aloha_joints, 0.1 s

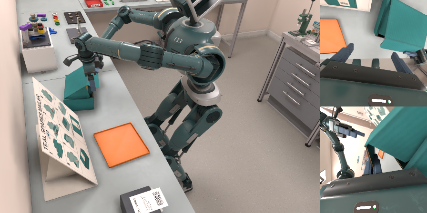R joints 83 53 -119 86 -156 -58 -70, 483 -136 121, 10 100 0, 46 -4 -89, 2. L joints 115 17 -114 73 -53 78 46, 519 53 205, -8 -16 -98, -3 -99 16, 110. Torso joints 350. Base. Camera 589 1096 915, -29 -71 -64, -95 31 8
[1.999, 0.289, -1.997, 1.273, -0.919, 1.369, 0.797, 1.00, 1.454, 0.923, -2.081, 1.495, -2.727, -1.017, -1.218, 0.02, 0.350, 0.000, 0.000, 0.000]

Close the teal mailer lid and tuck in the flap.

[1.999, 0.290, -1.997, 1.275, -0.919, 1.368, 0.798, 1.00, 1.456, 0.936, -2.076, 1.546, -2.727, -0.983, -1.239, 0.00, 0.350, 0.000, 0.000, 0.000]
